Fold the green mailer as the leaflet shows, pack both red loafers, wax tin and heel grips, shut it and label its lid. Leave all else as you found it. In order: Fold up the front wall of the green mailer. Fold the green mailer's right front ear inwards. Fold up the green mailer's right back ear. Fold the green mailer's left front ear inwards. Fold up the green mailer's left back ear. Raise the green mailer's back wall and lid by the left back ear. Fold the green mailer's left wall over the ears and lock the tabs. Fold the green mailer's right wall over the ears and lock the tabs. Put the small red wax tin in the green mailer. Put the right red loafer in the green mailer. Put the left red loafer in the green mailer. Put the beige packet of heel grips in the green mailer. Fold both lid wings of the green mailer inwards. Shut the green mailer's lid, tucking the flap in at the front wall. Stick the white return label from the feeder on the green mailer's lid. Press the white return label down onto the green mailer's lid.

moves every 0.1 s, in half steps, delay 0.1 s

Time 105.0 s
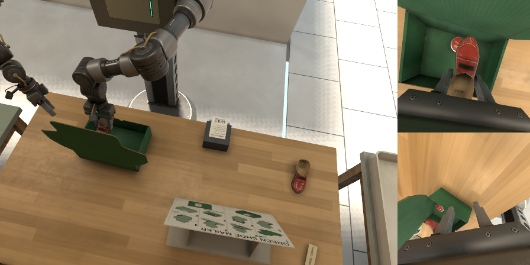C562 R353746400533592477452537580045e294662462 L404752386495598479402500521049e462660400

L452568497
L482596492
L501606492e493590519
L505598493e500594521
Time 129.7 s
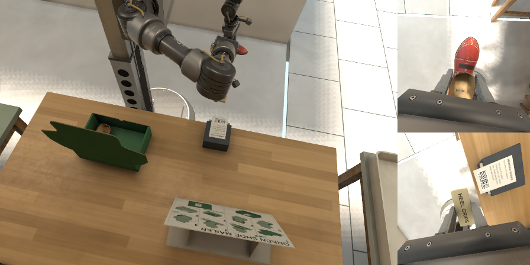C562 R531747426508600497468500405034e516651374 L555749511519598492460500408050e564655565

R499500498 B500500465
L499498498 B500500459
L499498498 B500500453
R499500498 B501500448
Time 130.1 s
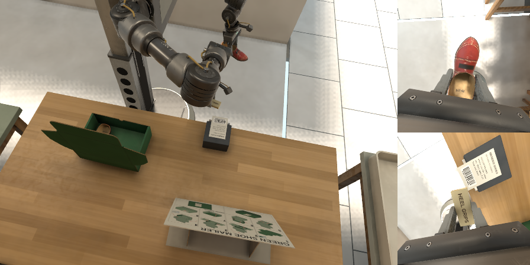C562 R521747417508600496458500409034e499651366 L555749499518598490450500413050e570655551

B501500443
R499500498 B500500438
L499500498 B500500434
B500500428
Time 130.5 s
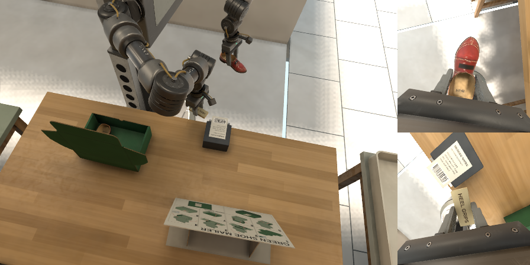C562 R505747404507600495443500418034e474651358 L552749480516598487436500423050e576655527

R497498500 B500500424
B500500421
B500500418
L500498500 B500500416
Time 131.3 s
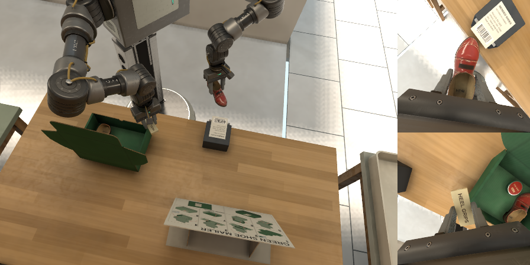C562 R451747387504600492412500453034e401651360 L527749432508598481408500461050e570655463

B501500412
B501500413
B500500414
B500500415
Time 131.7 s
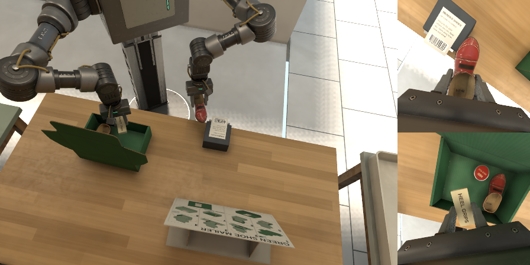C562 R420747388502600491403500477034e365651375 L506749413503598479401500485050e555655431

B500500417
B500500420
B500500423
B500500427
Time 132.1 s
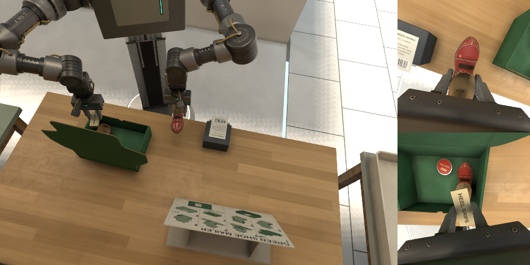C562 R393747397500600491400500500034e336651397 L481749401498598479400500509050e534655407

B500500431
B500499437
B501499442
B500500447
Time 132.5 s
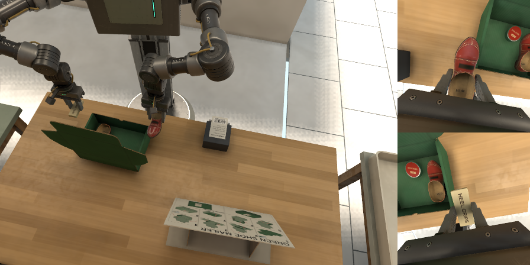C562 R372747409498600491402500520034e317651419 L460749395494598480404500528050e513655392

L503500500 B500500452
R503500500 B500499458
B500499463
B500499471
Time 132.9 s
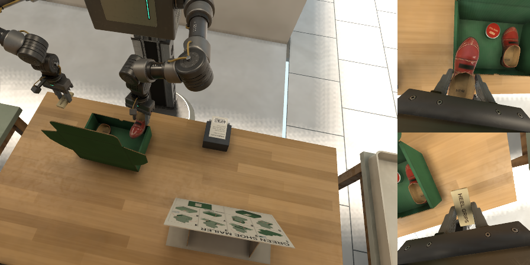C562 R361747418497600491405500532034e309651432 L446749394492598481408500540050e501655385

B500499477
B500499483
R503498497 L503500500 B500499490
R502498499
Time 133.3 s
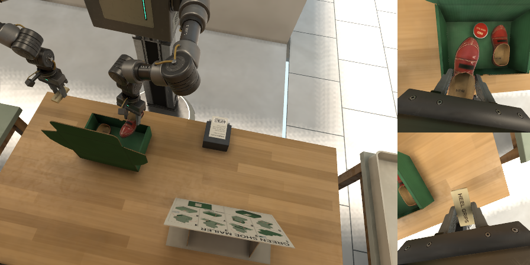C562 R354747424497600492408500539034e304651442 L437749394490598481412500547050e492655381

L503498500
hold
hold
hold
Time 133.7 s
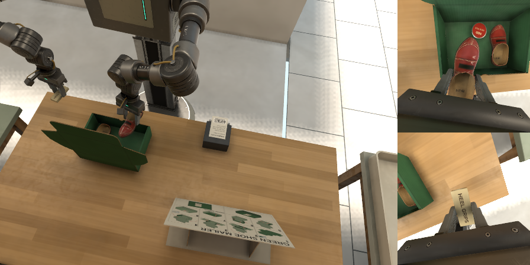C562 R354747424496600492408500539034e304651442 L438749393490598481412500547050e492655381

L498500470500486500500 B500500500
L497502442500472500500
L498508428500466500500
L497516433500470500500
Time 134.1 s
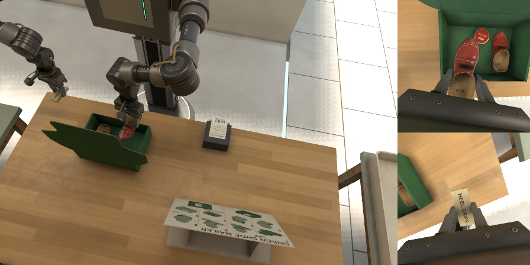C562 R354747424496600492408500539034e304651442 L437749386493598481406500535050e493655380

L497540452500480500500
L498566470498490501500
L498588486498496501500
L499594493e488568508
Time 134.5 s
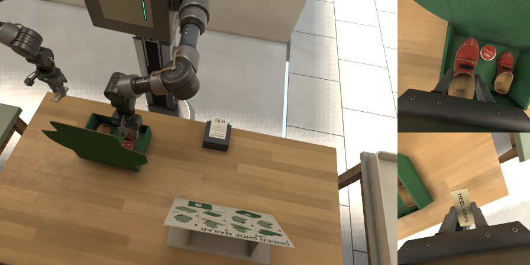C562 R354747424497600492408500539034e304651442 L437757377495598480403500523050e493661381

L500586497e487558509
L500568500
L500546503
L500530503
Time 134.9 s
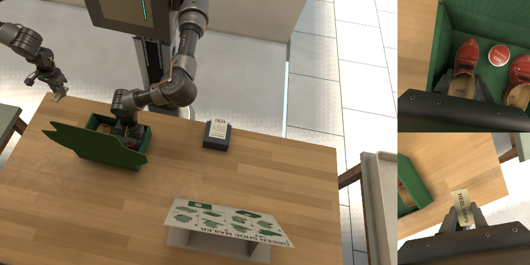C562 R354747424496600492408500539034e304651442 L436775376495598480403500523050e491674382

L498514501
L500504500
hold
hold
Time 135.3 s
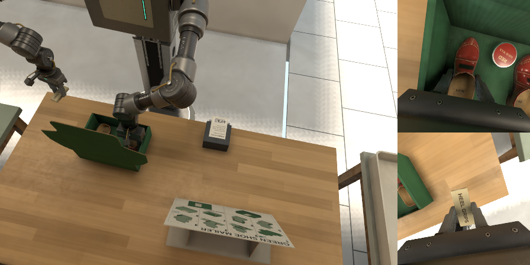C562 R354747424497600492408500539034e304651442 L436779376495598480403500523050e490677383

R538504477500498500500 L500498500500500500514
R577506454500494500500 L500494500
R599508443500492500500 L502478499
R600508441500492500500 L504458499
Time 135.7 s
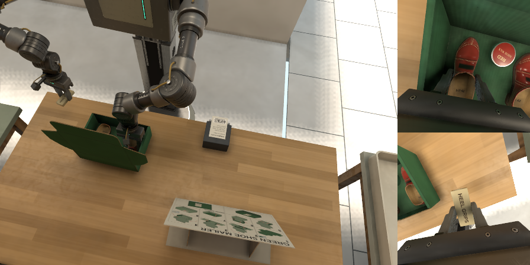C562 R366748417497600492407500536034e315653431 L436777376495598480403500523063e490676382

R599510446500492500500e594508434 L501428504
R594508447500492500500e597506441 L502406509
R594508447500494500500e594508449 L508402506501496502500
R596508442499494498500e595506457 L521414503504490505496
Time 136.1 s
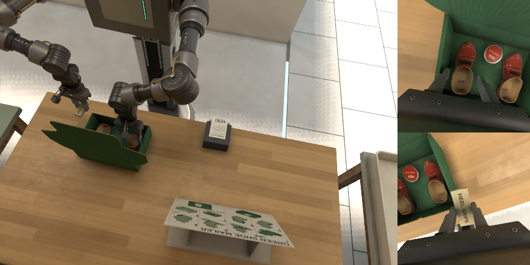C562 R387750405497600492405500531034e336654418 L437760377494598480402499522064e494663381

R596510442499492498500 L540444497508484509500
R597508441499492498500 L554464492512478514493
R597510444498492501500 L567484492515472517500
R593512445498492501500 L570488489514470519497
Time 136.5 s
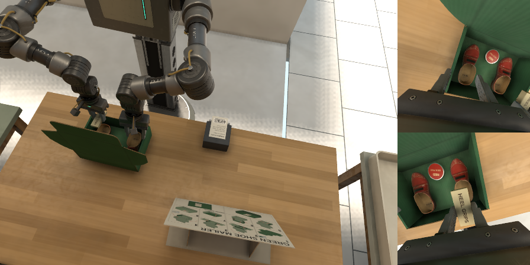C562 R407752393498600492403500526034e356657411 L447751376488598485401489506057e511658380

R572530455 L573492489514470519500
R548554466499496498500 L570492489514468519497
R521582479 L567492489516468518500
R502600487 L569490487516470518497e604504539
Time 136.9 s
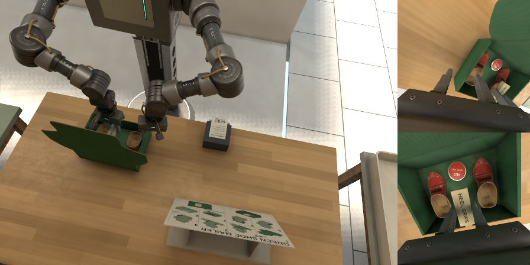C562 R418760386498600492403500523034e368662410 L461750374479597491404477485051e529660384

R495600494 L570490486514470519500e601502545
R497584497 L572492488514468519496e593506549
R500560500 L572490488514468519500e590506554
R498536501 L567490489514470519500e579504553
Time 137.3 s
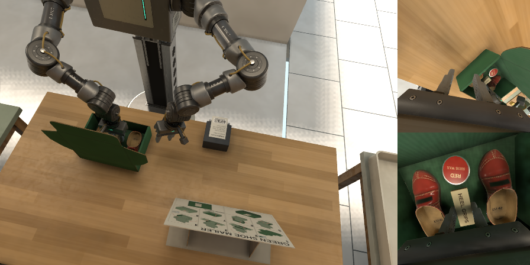C562 R418780384498600492403500523034e373678411 L477747370465594495415467459044e554661396

R498516501 L542494493508482512500
hold
L499500498500500500500
hold
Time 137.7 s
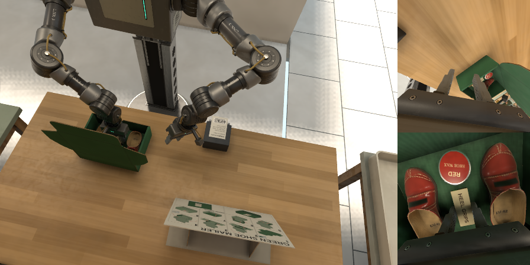C562 R418782385498600491403500523034e373679412 L483747369461592496421464451044e561662400

hold
R501498502500500500511 L494484484520488514500
R500494500 L487466467541476528500
R499480498 L482456455552470535500
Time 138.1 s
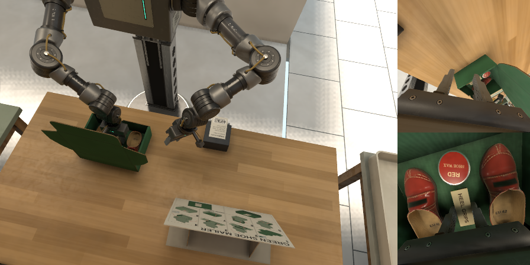C562 R418782385498600491403500523035e373679412 L482744367455589502426464443044e561662400

R499462498 L480456453553470536500
R500434503 L480456453551470537500
R500410506 L482454455550472536500
R497398508502502499500e476422491 L483452454550472536500
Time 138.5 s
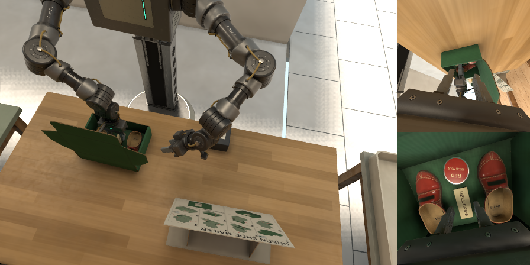C562 R418772385498600491403500523045e371674411 L478735357431570520450474418044e557664398

R487402509505506496500 L482452452550472536500
R465418509509514489500 L481456451546472534500
R443432510514522480500 L475460450542474530500
R417450512519530473500 L460470455528484520500
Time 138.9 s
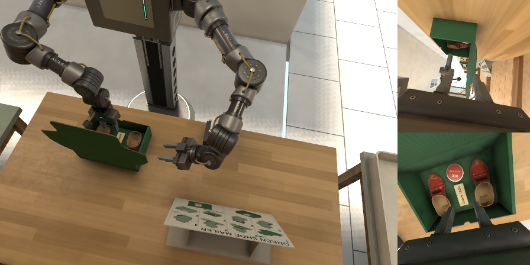C562 R412751387505600496405506532045e356658411 L474725346411540523474499403044e548672393

R400460513522536467500 L449480463514492509500
R390466514524540463500 L460490479
R390466514525540462500 L483496493
R394464513524540463500
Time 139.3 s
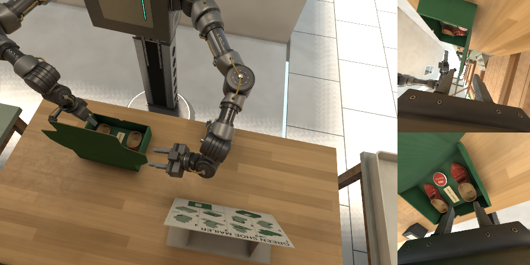C562 R393745389527596506419519555045e333658419 L466722341409535523477504403044e541674390

R397464510525540465500
R406466502525540465500
R414466496525542462500
R427468484525542459500
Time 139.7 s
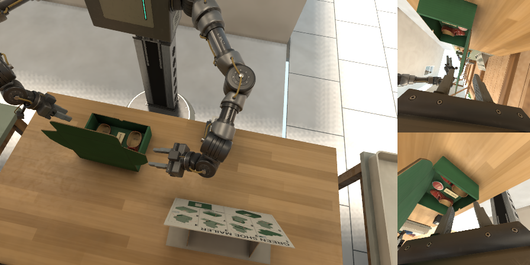C562 R372737390553584510445526579045e310662436 L467722341409534522477503403044e541674390

R442470474525544459500 L500500500
R457472466527544461500
R461472462527544461500
R460470458527546458500
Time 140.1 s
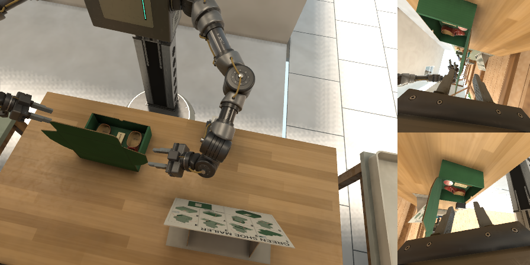C562 R361730385577563503480520596045e302667445 L467722341409535523477503403044e541674390

R462472456525546459500
R463474455525544462500
R472474453522538467500
R498480449514524477500
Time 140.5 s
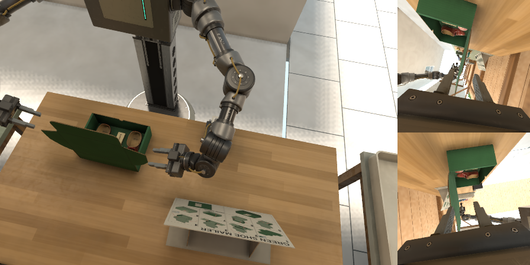C562 R352724374591538483518500598045e301677449 L467722341409535523477503403044e541674390

R520486447506512489500
R522492465
R510498484
R500500500
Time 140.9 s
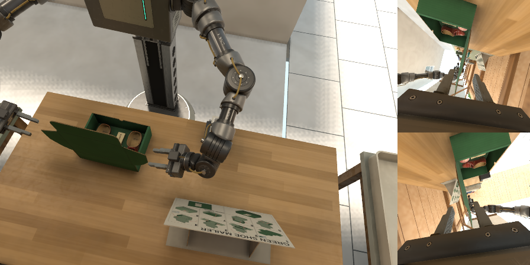C562 R355722367592534480523496597045e305678444 L467722340409534523477504403044e541674390

hold
hold
hold
R502500499 L502502499
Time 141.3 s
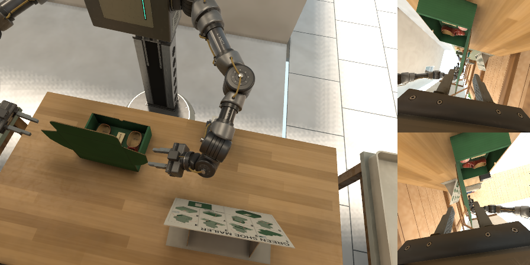C562 R355722367592534479523497597045e305678444 L467722341409535523477503403044e541674390

L502502499
hold
hold
hold
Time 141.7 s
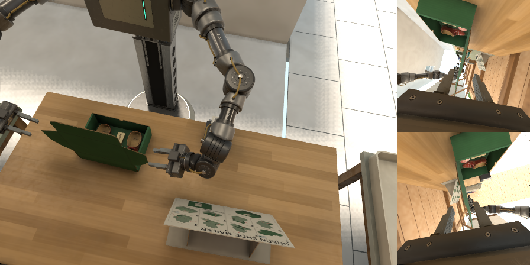C562 R355722367592534479523497597045e305678444 L467722340409535523477503403044e541674390

hold
R530512495500500500494 L473512508498500501495
R557522490497500500484 L445522516498500501485
R569526487 L433524521498500501500
R562520488497500500478 L438520517498500501478
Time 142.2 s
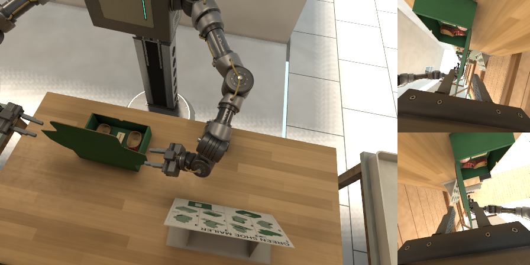C562 R362725366592534479523498597029e307683444 L460725343409534522477503403029e539679390

R553512491 L447512515
R544504493500502500491 L457506514500498500492
R530502498500516500500e484530533 L474502512499484498500
R517502507500532500500e464550569 L489500512499468498500e569546548
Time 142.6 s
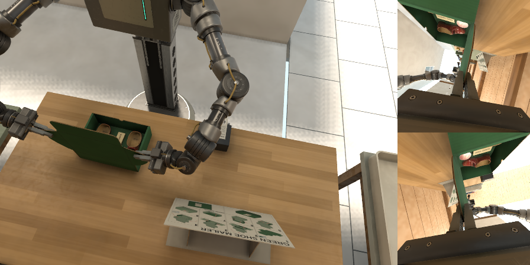C562 R373727363591534478524498597003e308688445 L449728345408534521478502402003e539685392

R509500513498540501500 L502496511497460500500
R506496513498540501500 L503494513498458501497
R504498510500542500500 L501498510498458501503
R502500509500542500500 L501500507500458500500
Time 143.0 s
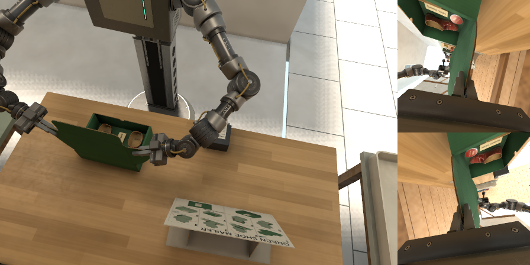C562 R374728365583535457546499589003e303696457 L449728348406535498502501400003e551692401

R504500507497542500500 L499500508500460500500
R505498509497542500500 L498500510500460503500
R507498508499540498500 L496498511498460501497
R508500506500540500500 L496500511500458500500
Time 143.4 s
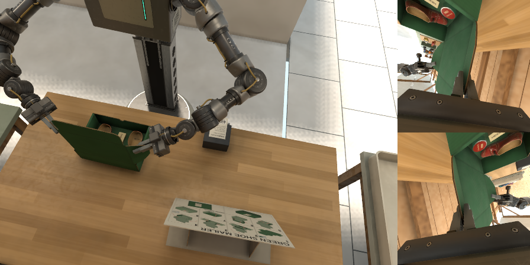C562 R376727367565535432573500569004e301705471 L448728350412534468534501406005e559700412

R507500505498540501500 L496500511500460500500
R505500506497536500505 L498502507498464501506
R498500504495510497500 L503502503497492505500
R490500501493480495514 L507500496497522508515
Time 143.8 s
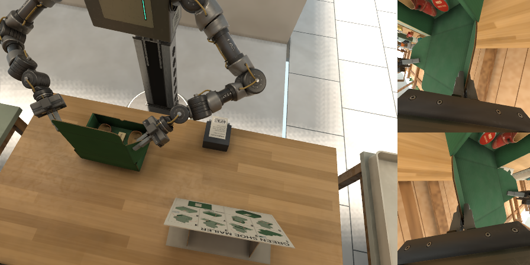C562 R377727369546534418587500549004e303711474 L448728352423534446557500418005e560705416

R485500498492464494500 L512500492495538510500e513474491
R485502498492460494510 L512502492495540510510
R486502499491462492500 L515502492496538511500
R484500500491462489520 L513500494498538513520
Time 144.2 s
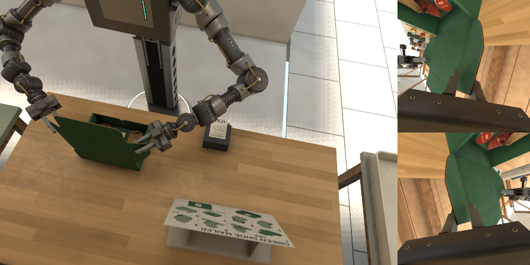C562 R374728368566527430573500568028e301707473 L450728350410527466535500406028e561701414

R486500499492462488500 L512500492496538514500
R488500495491462487528 L508500491498538515528
R495500488490464485500 L499500487499536517500
R507498483491464484526 L487498488499536520526
